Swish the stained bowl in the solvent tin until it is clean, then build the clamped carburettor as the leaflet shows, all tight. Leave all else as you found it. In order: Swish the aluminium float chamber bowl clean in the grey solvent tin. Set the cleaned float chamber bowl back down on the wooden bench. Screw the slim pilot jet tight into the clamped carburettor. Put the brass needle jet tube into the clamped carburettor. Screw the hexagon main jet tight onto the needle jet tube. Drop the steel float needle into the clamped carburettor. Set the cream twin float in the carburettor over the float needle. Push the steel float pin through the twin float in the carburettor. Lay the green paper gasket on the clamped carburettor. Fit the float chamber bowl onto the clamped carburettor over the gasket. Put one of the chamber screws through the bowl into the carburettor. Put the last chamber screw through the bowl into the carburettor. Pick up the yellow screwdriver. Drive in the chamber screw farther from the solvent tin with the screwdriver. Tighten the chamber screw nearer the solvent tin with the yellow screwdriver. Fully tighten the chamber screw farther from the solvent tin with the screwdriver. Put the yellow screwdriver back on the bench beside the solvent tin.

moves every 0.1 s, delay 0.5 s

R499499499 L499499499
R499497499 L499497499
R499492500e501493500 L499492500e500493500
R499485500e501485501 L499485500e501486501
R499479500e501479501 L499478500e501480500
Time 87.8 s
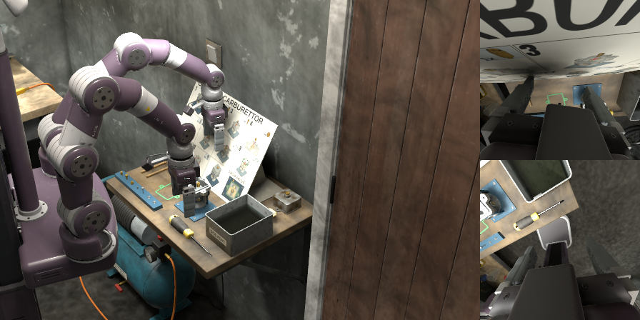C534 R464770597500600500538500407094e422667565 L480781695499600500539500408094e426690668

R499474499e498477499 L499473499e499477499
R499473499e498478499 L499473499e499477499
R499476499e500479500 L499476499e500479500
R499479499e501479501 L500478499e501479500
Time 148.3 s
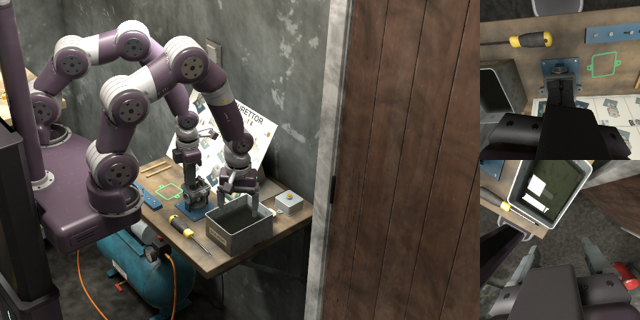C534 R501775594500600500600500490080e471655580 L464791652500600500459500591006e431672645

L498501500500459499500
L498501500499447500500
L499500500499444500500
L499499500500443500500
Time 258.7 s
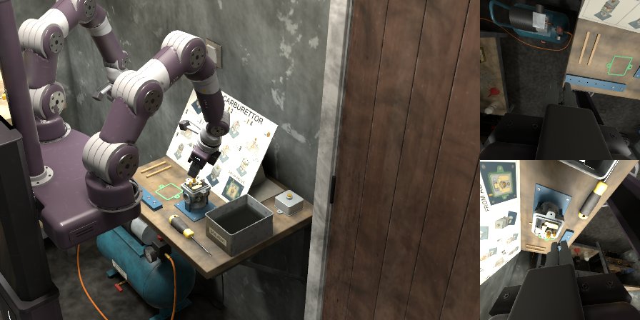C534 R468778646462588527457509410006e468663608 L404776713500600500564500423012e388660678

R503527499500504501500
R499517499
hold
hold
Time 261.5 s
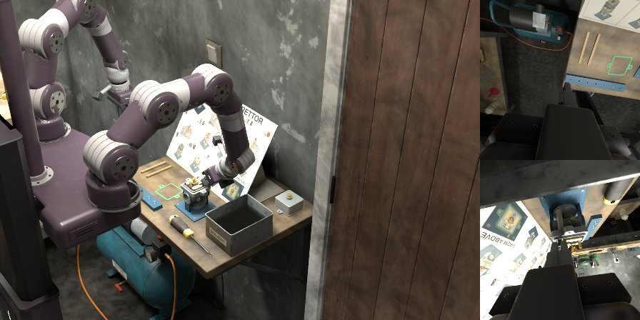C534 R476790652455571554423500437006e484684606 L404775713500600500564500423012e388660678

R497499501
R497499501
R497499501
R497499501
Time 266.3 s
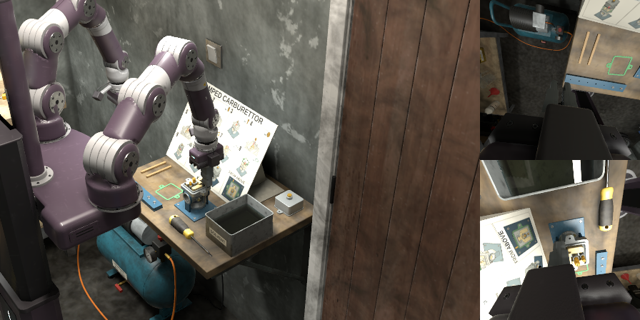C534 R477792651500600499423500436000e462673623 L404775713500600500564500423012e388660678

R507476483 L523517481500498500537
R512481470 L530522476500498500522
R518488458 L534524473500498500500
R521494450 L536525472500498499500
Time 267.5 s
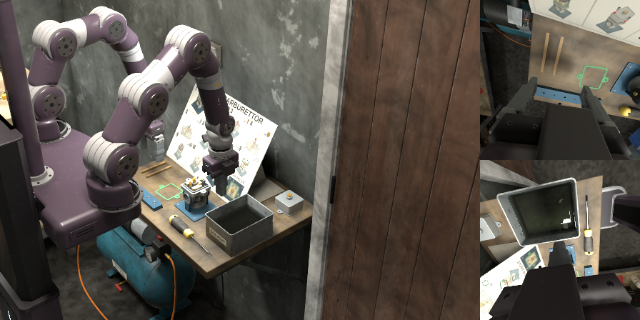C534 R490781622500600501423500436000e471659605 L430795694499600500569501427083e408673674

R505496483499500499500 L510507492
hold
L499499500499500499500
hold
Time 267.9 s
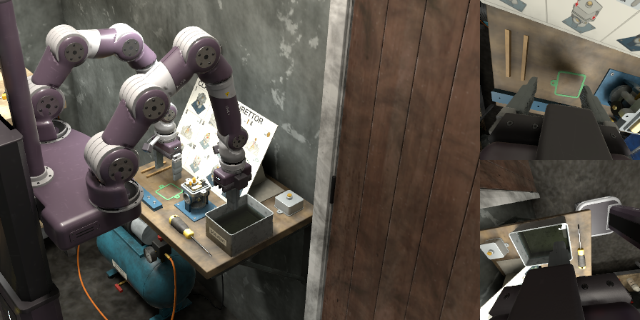C534 R498777601499600501423500437000e477654590 L444806684499600500571501429083e420683669

hold
hold
hold
hold
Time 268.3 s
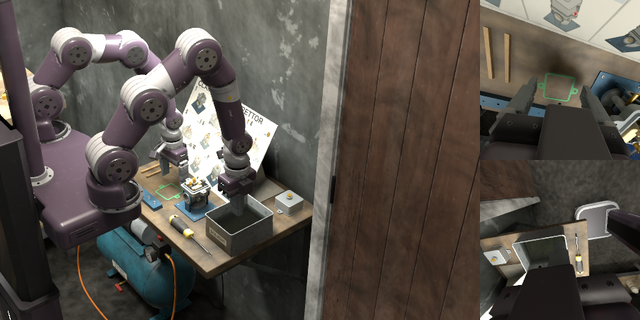C534 R500776595500600500423500437000e479652585 L448808681499600500571501430083e424687666

L498500501
hold
hold
hold
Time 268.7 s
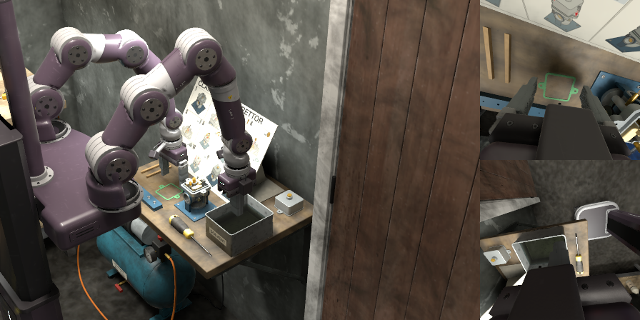C534 R501776595500600500423500436000e479652585 L448808681500600500572500430083e424687666

Re496503498 L500506499500500500497
L501513499
L500515499500500500497
L501512500501500499497
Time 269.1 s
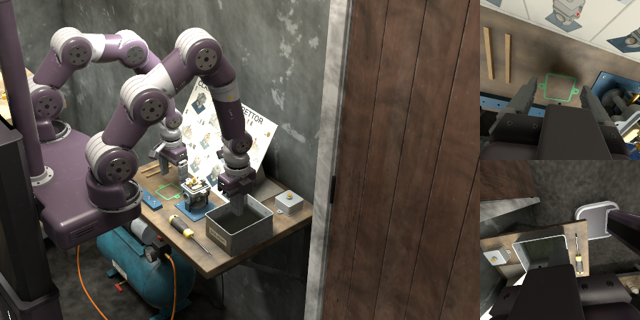C534 R501776595500600500423500437000e479652585 L448809681500600500572500430083e424687667

L500509499
hold
R499499499
hold
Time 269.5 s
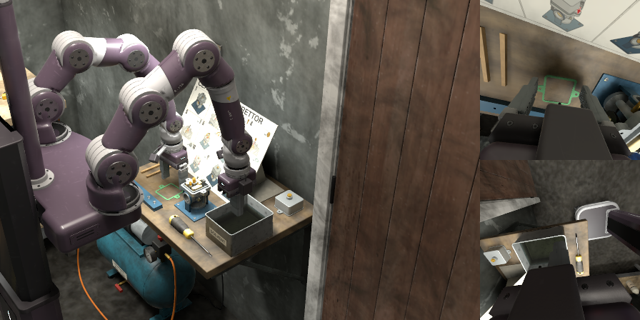C534 R501775595500600500423500437000e477653584 L448812681499600500572500430078e424690667

hold
L499500500
L499502500
L499503500
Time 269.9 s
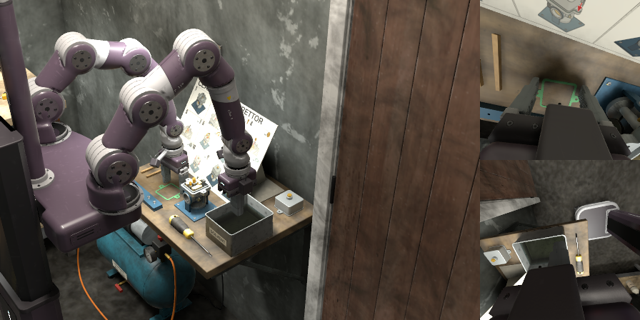C534 R501776595500600500423500437000e477653584 L448815681500600500572500430077e425693667

L499502500
L499501500
hold
L499501500
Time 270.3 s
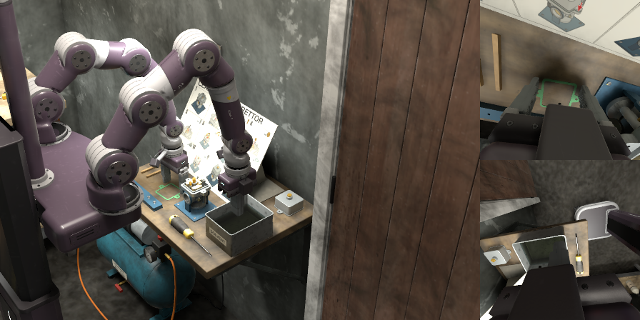C534 R501775595500600500423500437000e477653584 L448816681500600500572500430077e425693667

hold
L499501500
hold
L499501499
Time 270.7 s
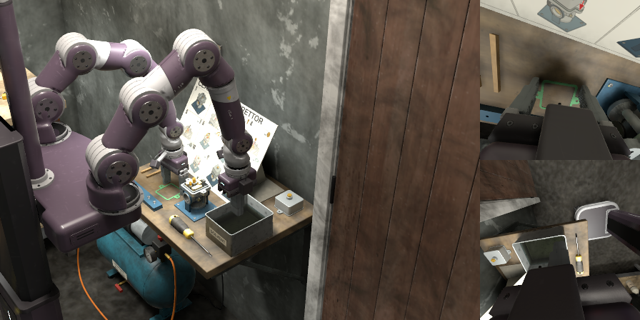C534 R501775595500600500423500437000e477653584 L448817681500600500572500430077e425695667

L499499499
hold
hold
hold
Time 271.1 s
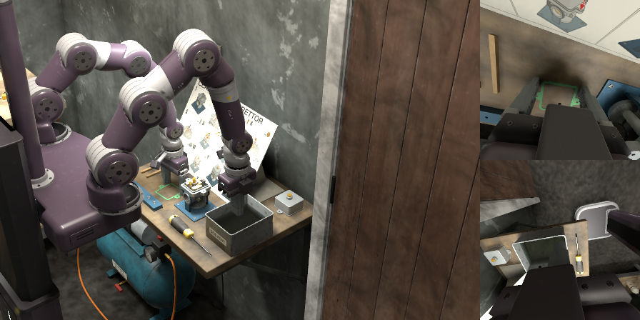C534 R501775595500600500423500437000e477653584 L448817681500600500572500430077e426695667

hold
hold
L499502500
L499505500
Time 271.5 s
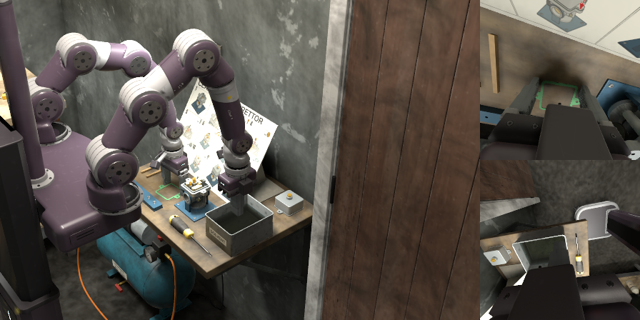C534 R501776595500600500423500437000e477653584 L448817681500600500572500430077e426695667

hold
hold
hold
hold
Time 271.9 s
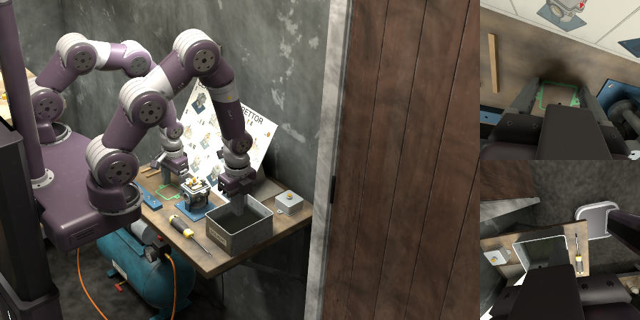C534 R501775595500600500423500437000e477653584 L448817681500600500572500430077e426695667

L499505500500501500497
L499505500500501499496
L499505500500500499500
L499505500500500499497
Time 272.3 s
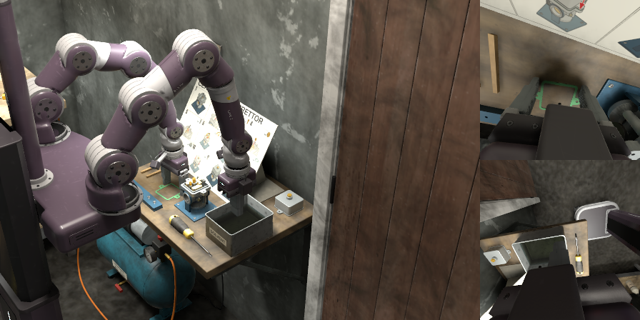C534 R501775595500600500423500437000e478653584 L448817681500600500572500430077e426695667

hold
L499505500500500499497
hold
hold
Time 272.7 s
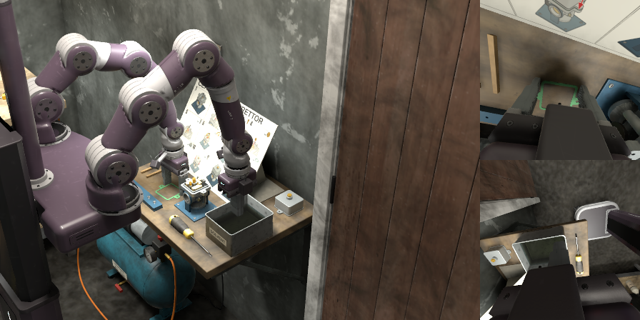C534 R501775595500600500423500437000e478653584 L448817681500600500571500430073e426695667

hold
hold
hold
hold
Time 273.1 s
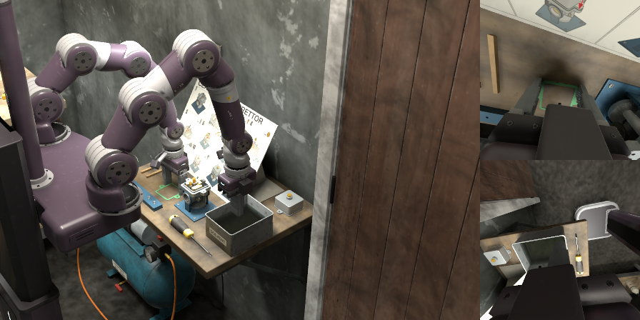C534 R501775595500600500423500437000e478653584 L448817681499600500571500429068e426696667

L499494500
L499481500
L499464500
L499452499
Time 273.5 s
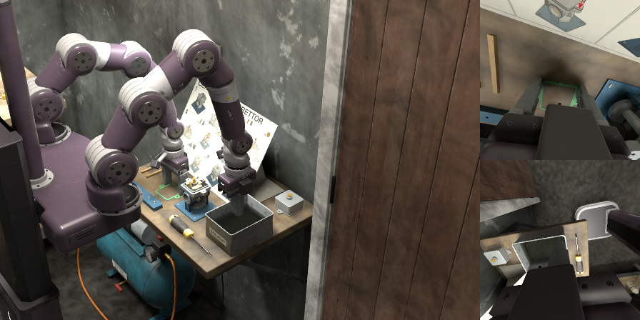C534 R501775595500600500423500437000e478653584 L448817681500600500571500429068e426696667

L499446499
L500446498
L506451493
L515459486500502501500
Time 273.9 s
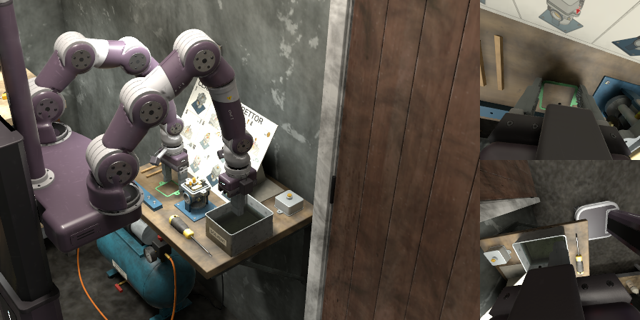C534 R501776595500600500423500437000e477653584 L448812681500600500571500430068e425692667

L527475475500503501500
L535491466499504501500
L538502463499505501500
L537506465499505500500
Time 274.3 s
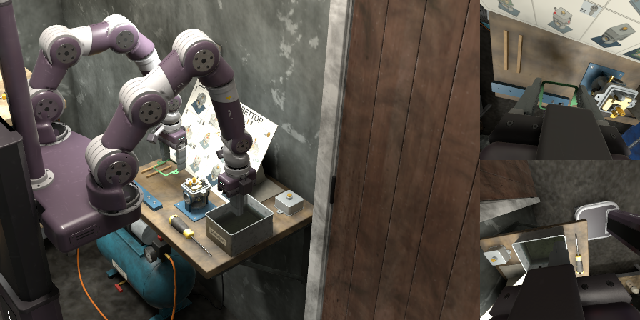C534 R501775595500600500423500437000e477653584 L448791680501600500571499430068e419675663

L529508472499504500500
L520508480500503499500
L511505489500502499500
hold
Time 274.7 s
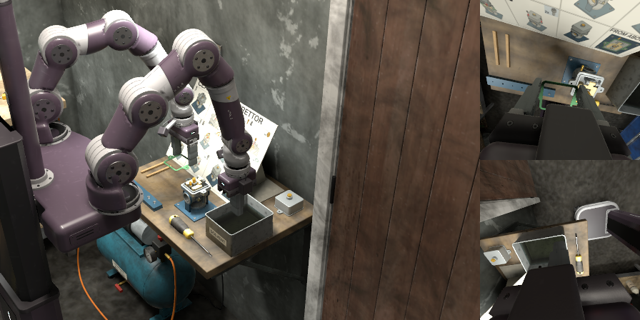C534 R501775595500600500423500437000e477653584 L460782670500600500568500426068e421669655

hold
hold
hold
hold
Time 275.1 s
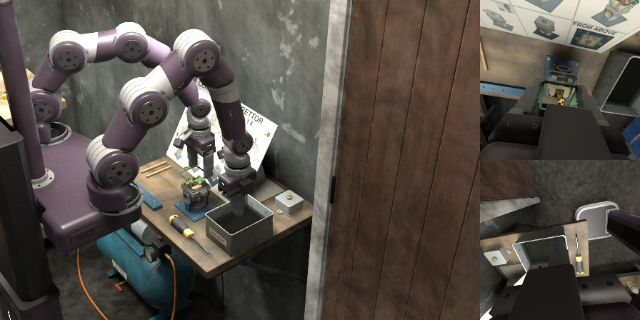C534 R501775595500600500423500437000e477653584 L472786659499600500564501423068e428674648

L499499501
hold
hold
hold
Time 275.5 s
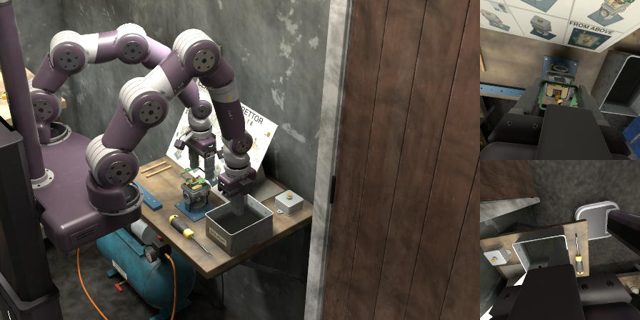C534 R501775595500600500423500437000e477653584 L472786659499600500563500423068e429675648

L498501500
L499503500
L499505500
L499505500500499499500
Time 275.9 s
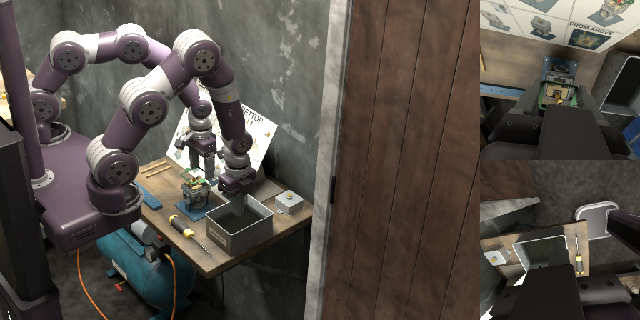C534 R501775595500600500423500437000e477653584 L472786659499600500563500423068e429675648

L499505500
L499505500
L499505500
L498505500
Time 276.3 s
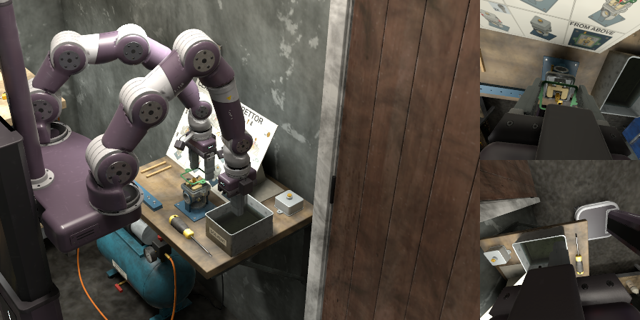C534 R501775595500600500423500437000e477653584 L472787659499600500563500423068e429676648

L498506500
L499506500
L499505500
L499504500
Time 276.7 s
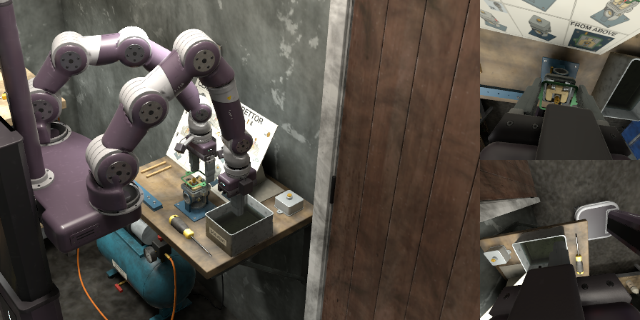C534 R501775595500600500423500437000e477653584 L473789659500600500564500423068e430677648

L499504500
L499503500
L498502500
L498502500
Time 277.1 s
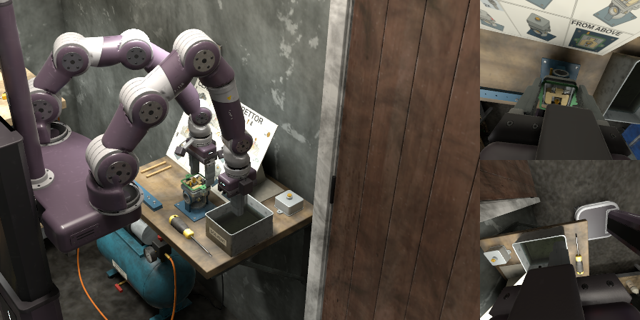C534 R501775595500600500423500437000e477653584 L473792659500600500564500423068e431679649

L499502500
L499502500
hold
L499501500
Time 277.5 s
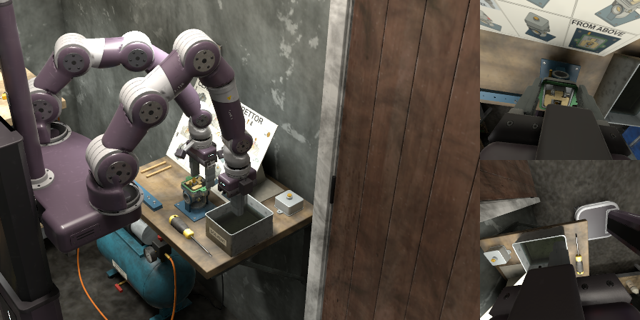C534 R501775595500600500423500437000e477653584 L473794659500600500564500423068e432681649

hold
hold
L499499500
hold
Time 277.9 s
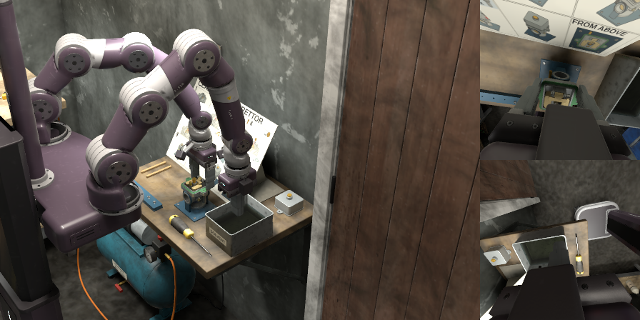C534 R501775595500600500423500437000e477653584 L473795659500600500564500423068e432682649

hold
hold
hold
hold
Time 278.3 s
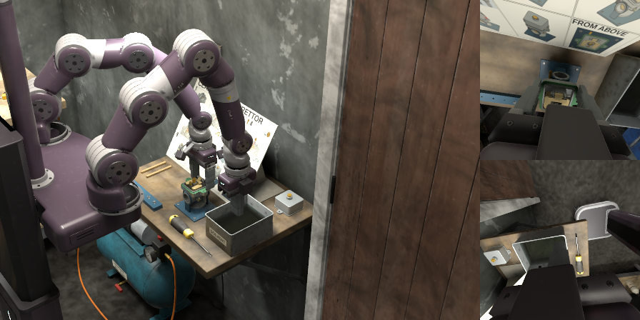C534 R501775595500600500423500437000e477653584 L473795659500600500564500423068e432682649

R505503509501493499520 L499499500500500500510
R512507519501486497540 L498497500
R519511530502479495540 L498489500
R523513537503473494539 L499478500
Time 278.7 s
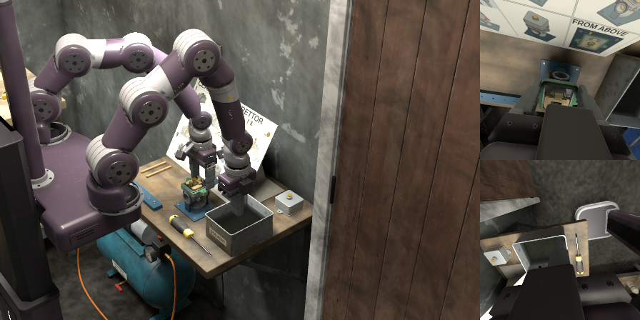C534 R501775595500600500423500437000e477653584 L473795659500600500564500423068e432682649

R525515541503470493500 L499466500
R527515542503468493500 L496459502
R528515544502468492500 L485463509
R528514545502468491500 L472473518
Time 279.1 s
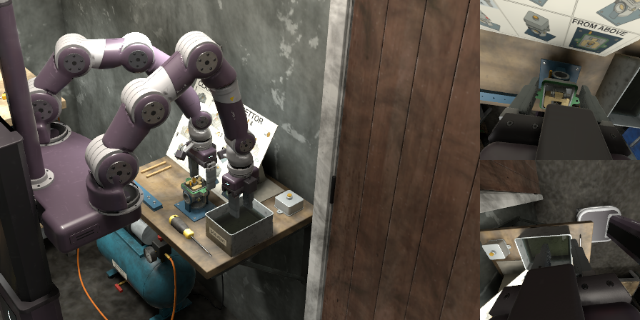C534 R504778600502600501432503427054e479655586 L472794659500600500564500423078e432682649

R528512545501468490500 L462486526
R528510545500468490500 L457495530
R529512545500468489500 L455499531
R529515543500469488500 L454499531
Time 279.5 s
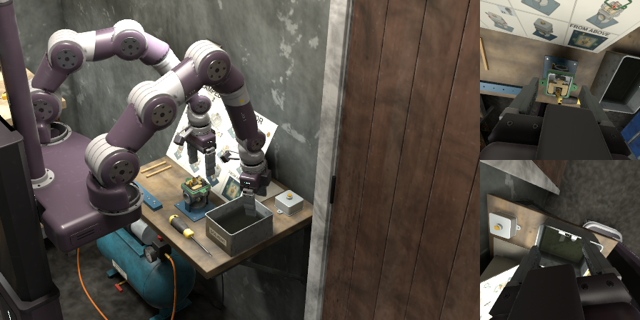C534 R516785617509599507470510405079e483664595 L472780660501600500564500423078e428672648

R526517540499471489500 L454500531
R524517537498473489500 L454500531
R519514530499477491500 L454500531
R514509522500483493500 L455499531
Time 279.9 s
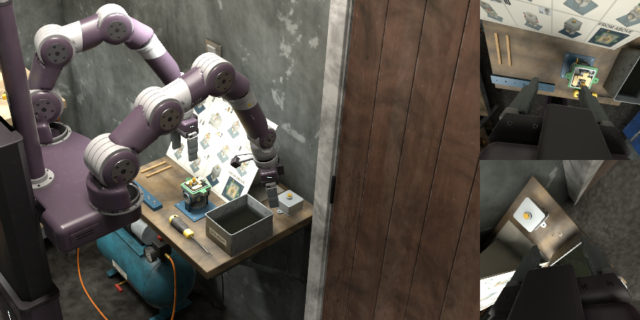C534 R528790636517598514517511402079e486675603 L456775671501600499564499423078e418663653

R508504511500491495500 L455499530
L457500528
L465500522
R499499499 L474500517
